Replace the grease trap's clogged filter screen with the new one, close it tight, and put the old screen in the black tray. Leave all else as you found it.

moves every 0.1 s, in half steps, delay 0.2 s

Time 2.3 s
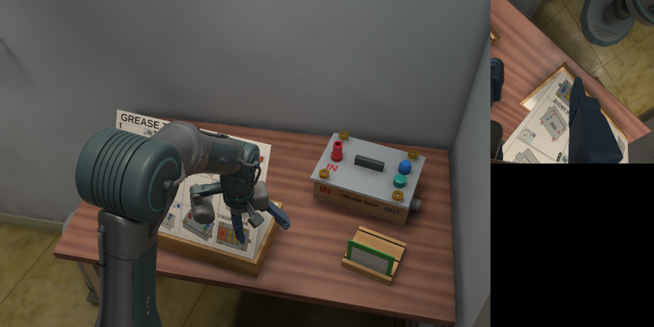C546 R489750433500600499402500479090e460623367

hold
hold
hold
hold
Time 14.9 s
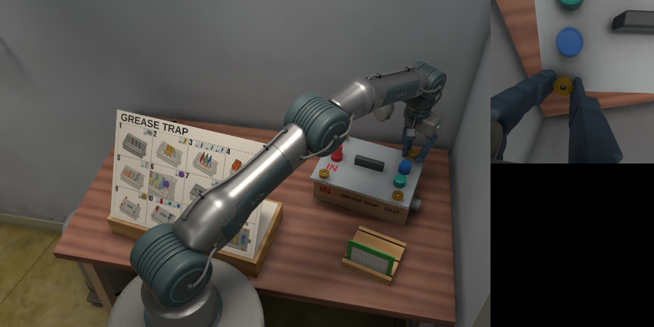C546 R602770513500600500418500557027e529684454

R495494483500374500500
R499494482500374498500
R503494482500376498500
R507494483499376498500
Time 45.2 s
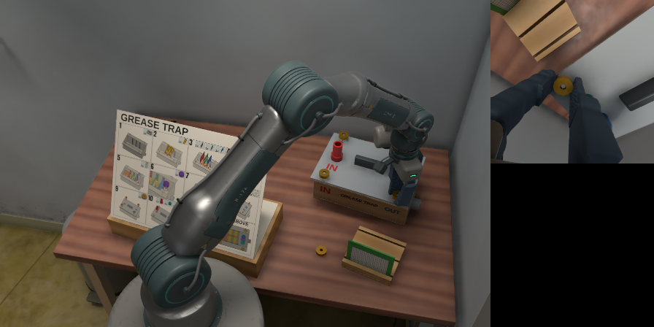C546 R586770477501600501459500591027e518650435

R489496485500382500500
R492496483499382498500
R494496483497382499500
R498496484498388498500
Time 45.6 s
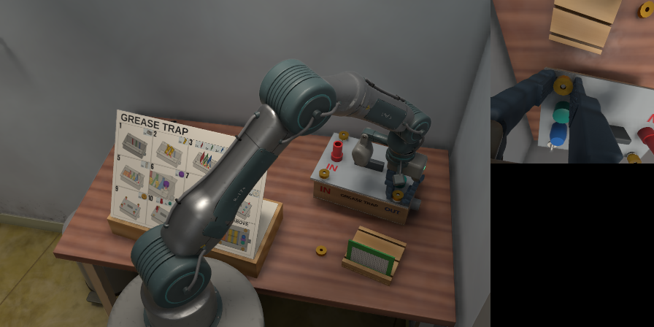C546 R584769475500600501405500532027e518649433

R498496488498426500500
hold
hold
hold
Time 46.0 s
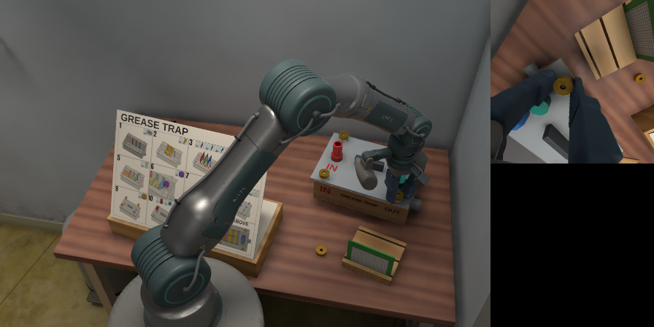C546 R584769473500600500405500469027e518648433

R495498496500500500510
R493498496500500500508
R493498496
R496496499500508500500
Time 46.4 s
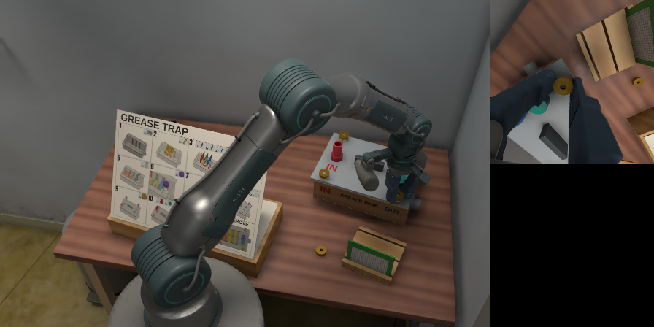C546 R583770473500600500405500469037e517648432

R498498506500548500500
R498498512500590500500
R499498514500614500500
R502496514502620500500
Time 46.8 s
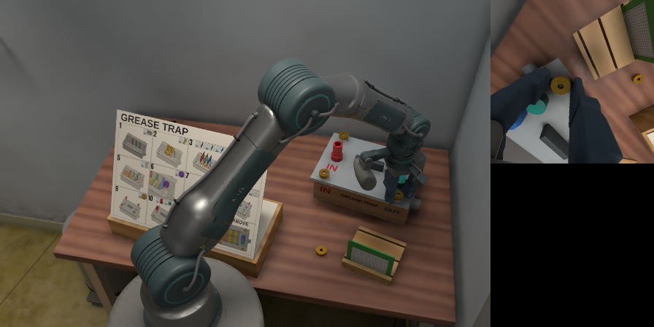C546 R583770474500600500401500489035e517648433

R507496513502622500500
R509496511502620499500
R513496508500620500500
R514498505501620501500
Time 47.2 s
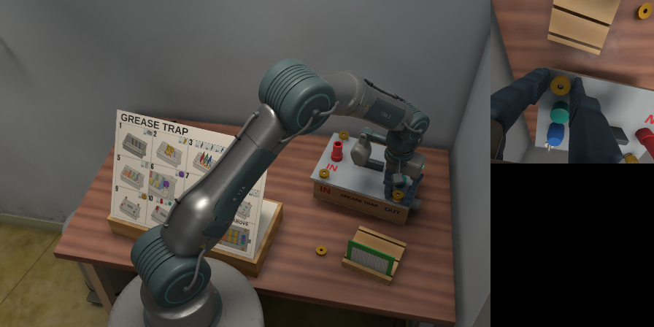C546 R584769477500600500426500567035e518650435

R515498502502620501500
R515498499502620501500
R517496496500620500500
R515496490500620500500
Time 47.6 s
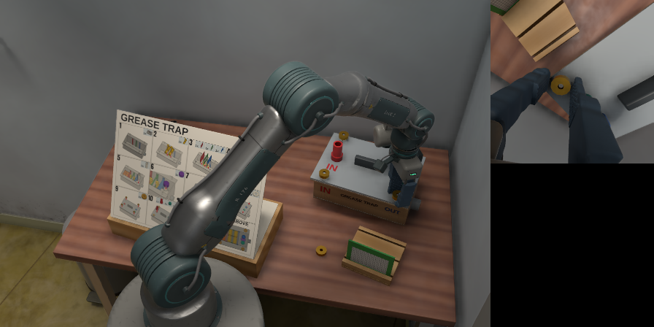C546 R587770479499600500500500600035e520652435

R513498487500620500500
R510496485502620499500
R506498483500620500500
R504496481500620500500
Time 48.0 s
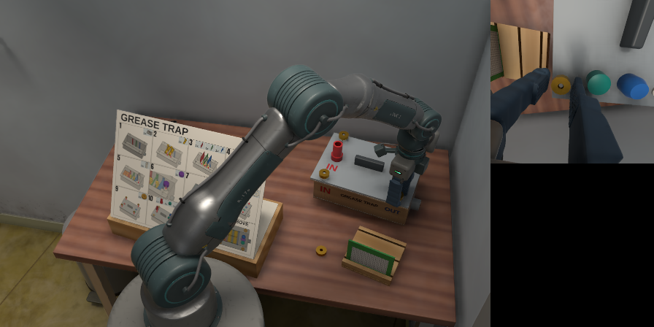C546 R590770477499600500575500566035e522653435

R502498479500620500500
R498496479500620500500
R494496480500620500500
R490498484500612500488
